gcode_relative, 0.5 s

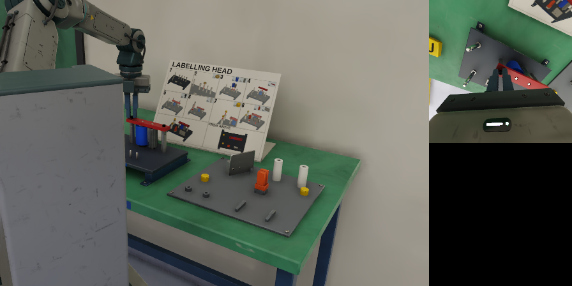R 505 -429 130, 0 0 -100, -61 -80 0, 9. Base. Camera -563 118 497, 72 -60 -36, -62 -78 5

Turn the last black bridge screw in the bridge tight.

G91 G1 X0.0 Y0.0 Z0.0 A0.2 B0.2 C-0.6 S23.6
